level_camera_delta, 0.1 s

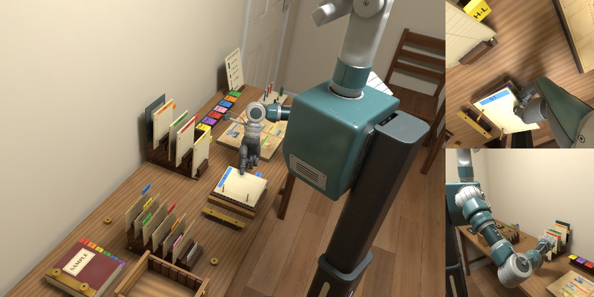R 152 895 1052, -11 47 -87, 7 88 47, 1, tips 15 39 123, 24 55 126, 6 54 125, -10 43 56, -22 41 51. Base. Camera 955, 6 60 80, 100 -9 0

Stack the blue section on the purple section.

R499503499500500500501t500499500i500501500m500501500r500500500l500500500
